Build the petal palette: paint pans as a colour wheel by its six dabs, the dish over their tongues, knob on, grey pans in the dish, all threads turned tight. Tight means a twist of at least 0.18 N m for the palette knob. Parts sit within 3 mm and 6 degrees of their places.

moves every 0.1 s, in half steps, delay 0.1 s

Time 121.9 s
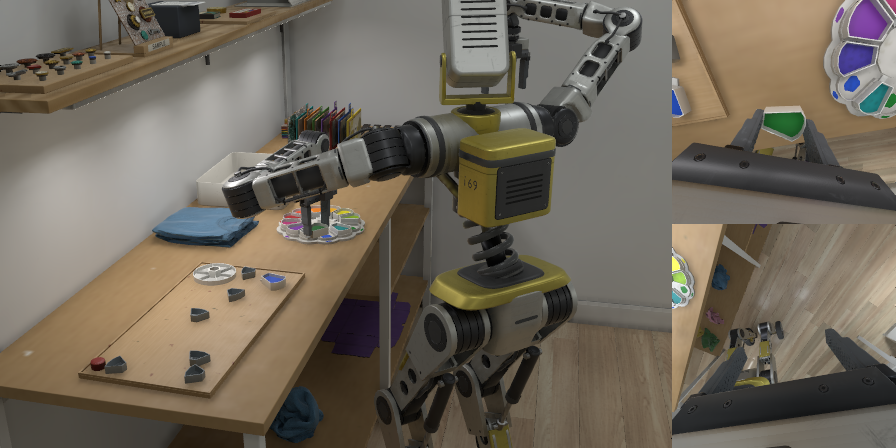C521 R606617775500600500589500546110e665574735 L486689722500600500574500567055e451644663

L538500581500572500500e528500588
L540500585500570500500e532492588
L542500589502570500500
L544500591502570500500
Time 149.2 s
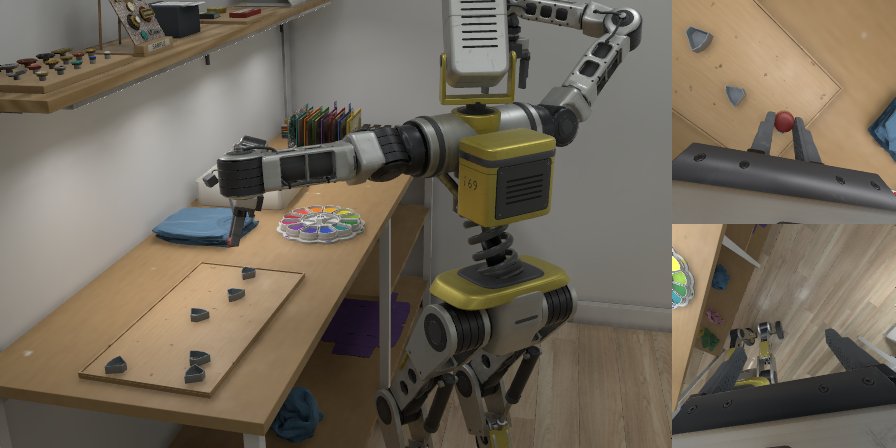C521 R606617775500600500589500546110e665574735 L440682690475597494478500598026e451625622

L561500605502494500500
L561500605502494500500
L561502605500494500500
L563502607500494500500e507520625
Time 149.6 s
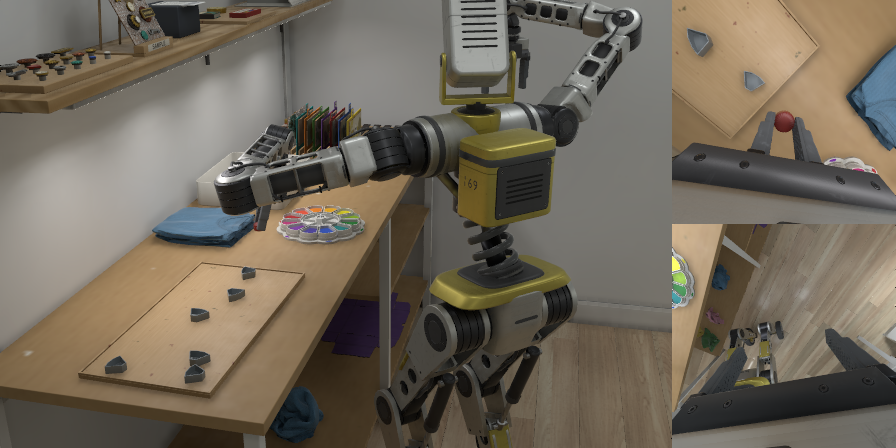C521 R606617775500600500589500546110e665574735 L453682714475597493473500596026e448639648

L563500607500494500500e511484623
L563498607500494500500e518466618
L561500605502494500500e532476615
L561500605502496500500e542478609
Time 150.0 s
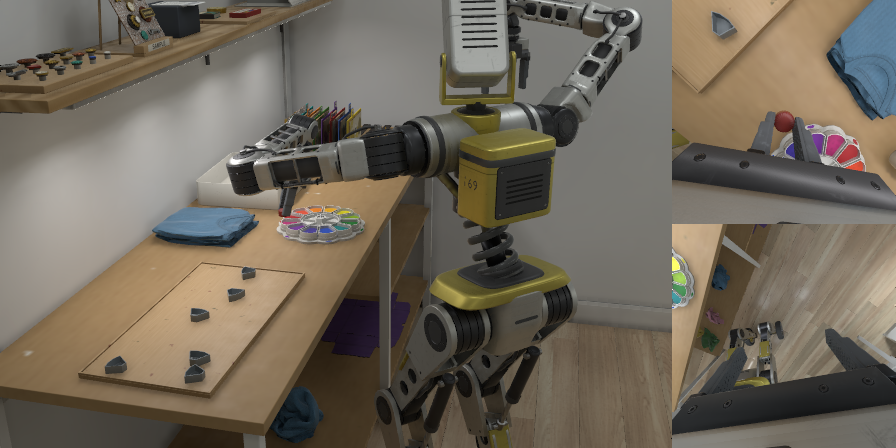C521 R606617775500600500589500546110e665574735 L465682734475596491469500595026e450635669

L563502605502496498500e553484604
L561504605502496500500e565490601
L559512602500496500500
L550530586500496500500
